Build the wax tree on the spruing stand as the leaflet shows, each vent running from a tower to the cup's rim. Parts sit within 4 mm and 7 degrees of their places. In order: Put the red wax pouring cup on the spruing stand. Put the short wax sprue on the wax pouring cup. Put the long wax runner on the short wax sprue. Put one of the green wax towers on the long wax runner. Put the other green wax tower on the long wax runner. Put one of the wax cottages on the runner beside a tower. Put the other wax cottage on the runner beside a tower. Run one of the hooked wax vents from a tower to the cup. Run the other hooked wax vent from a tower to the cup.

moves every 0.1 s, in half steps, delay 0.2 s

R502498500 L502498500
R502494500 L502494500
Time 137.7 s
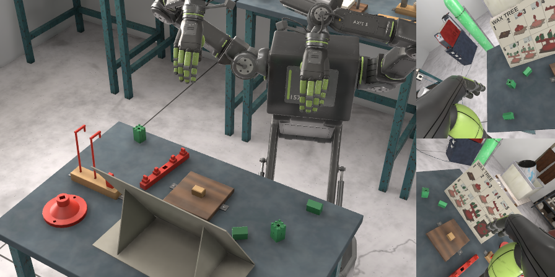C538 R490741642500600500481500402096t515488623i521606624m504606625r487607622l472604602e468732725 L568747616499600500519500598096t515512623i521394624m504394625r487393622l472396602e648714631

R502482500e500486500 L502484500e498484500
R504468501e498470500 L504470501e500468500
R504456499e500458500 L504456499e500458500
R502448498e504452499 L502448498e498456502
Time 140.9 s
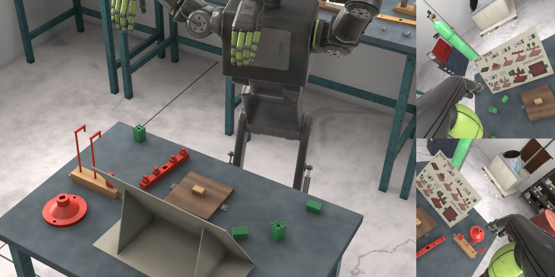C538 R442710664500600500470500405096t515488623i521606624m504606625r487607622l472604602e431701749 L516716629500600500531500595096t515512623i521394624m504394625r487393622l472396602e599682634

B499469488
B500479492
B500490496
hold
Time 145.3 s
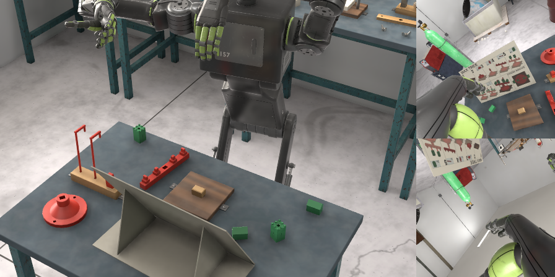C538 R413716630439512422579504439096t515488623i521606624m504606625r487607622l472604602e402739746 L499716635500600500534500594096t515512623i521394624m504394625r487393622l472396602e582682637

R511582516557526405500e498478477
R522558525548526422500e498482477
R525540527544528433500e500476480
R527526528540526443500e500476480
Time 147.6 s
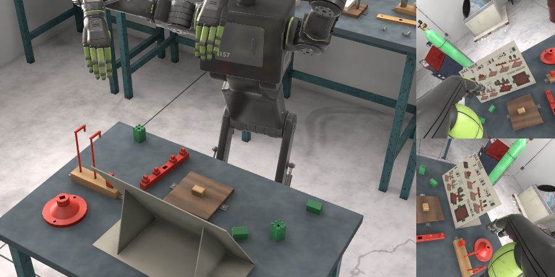C538 R425740646500600500518500402096t515488623i521606624m504606625r487606622l472604602e402725736 L499716635500600500534500594096t515512623i521394624m504394625r487393622l472396602e582682637

Ri501500500r500489501l500498501
Ri502500500m501500500r500458494l502476507
Ri502500500m502500500r502437467l506446496
Rm502500500r503449448l507439468
Rr502477457l505462455
Rl501490466
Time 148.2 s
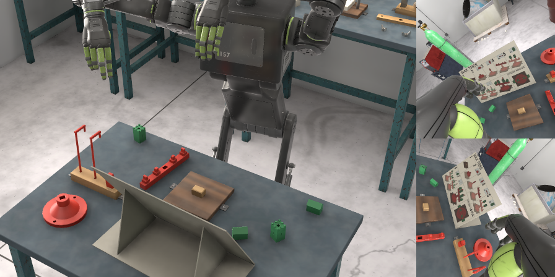C538 R425740646500600500518500402096t515488623i523606624m506606625r489543591l477550597e402725735 L499716635500600500534500594096t515512623i521394624m504394625r487393622l472396602e582682637

Rr500500495l500501484
Rt500501500i501499500m500499500r500501495
R499504496t500512501i501485501m500488500l501500496 L507506495500502500500
R493516484502502500500i500485501 L515518485500504500500
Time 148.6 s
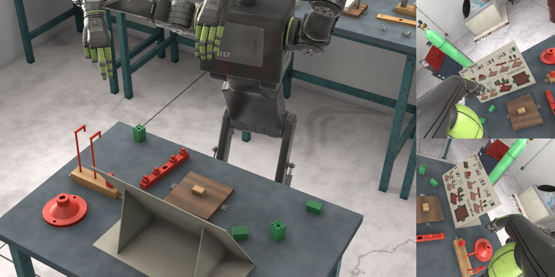C538 R425740646500600500518500402096t515489623i524604625m506606625r490540568l478539561e402725735 L499716635500600500535500594096t515512623i521394624m504394625r487393622l472396602e582682637

R484534468502506500500t500514501i500487500m500488500 L524534470500508500500
R475550450500508500500t500506500m500495500 L533550456500512500500
R467562439500510500500t500505500i500497500m500495500 L539564445500516500500
R464568434500512502500t500502500i500499500m500499500 L544570439500518500500
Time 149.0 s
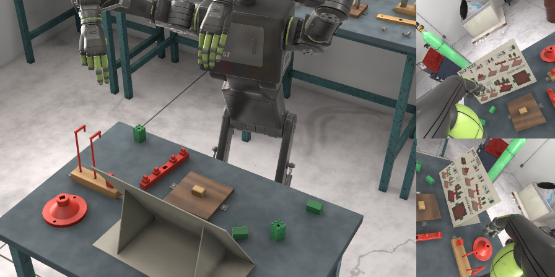C538 R421747640501600501514501401072t515503624i524588625m506592625r490540566l479539559e401725732 L503723629500600500540500592096t515512623i521394624m504394625r487393622l472396602e588688632

R460570433498512502500t500506500i500497500m500498500r500500499 L546572440500518500500e565560468
R460570435498512502500t500501500i500499500m501500500r500500499 L546572440500518500500e564560476
R460570435498510502500t500505500i500498500m500497500 L544572439500518500500e561564479
R460570433498510502500t500499500i500501500r500500501 L544572439500518500500e558566485
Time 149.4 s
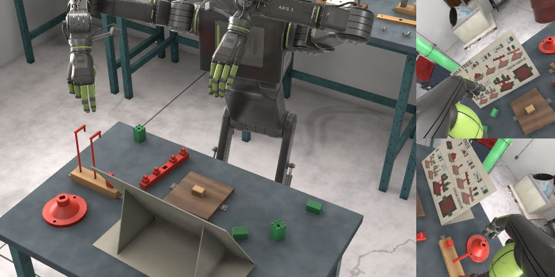C538 R413763625500600501506501400066t515507624i524586625m506590625r490540566l479539559e401726723 L512739615500600500552500586096t515512623i521394624m504394625r487393622l472396602e602701625

R460572431500512502500 L544572439500518500500
R460572431500512500500e511508431 L545572437500518500500
R460570431498512500500 L545572437500518502500
R458568433498512502500 L545572437500516502500
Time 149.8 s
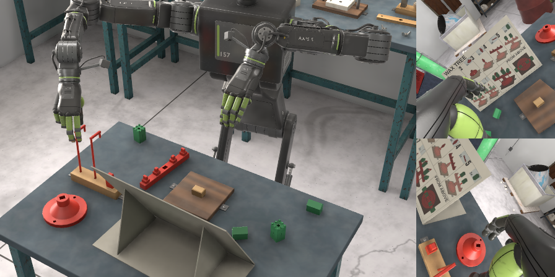C538 R402781608501600502497502400065t515507624i524587625m506588625r490540566l479539559e403728710 L522757599500600500564499576096t515512623i521394624m504394625r487393622l472396602e614715622

R460570433498512502500 L544572439500516500500
R460570433498510502500 L544572439500518500500
R468572445498508502500 L544572439500518500500
R480574466498506502500 L544572439500518500500
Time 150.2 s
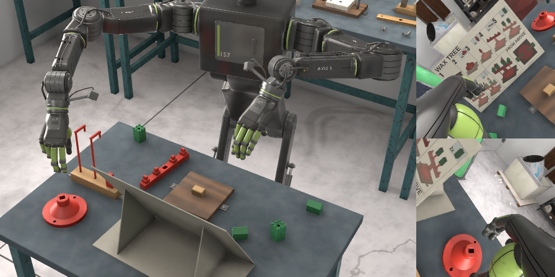C538 R394797594501600501490501401065t515507624i524587625m506588625r490540567l479539559e407735694 L532773585500600501574499567096t515512623i521394624m504394625r487393622l472396602e623727623

R491562484498504502500e519534467 L544574439500518500500e510532502
R497542495 L544572439500518502500
R500522500 L542566443498516502500
R502508502 L537560448498514500500
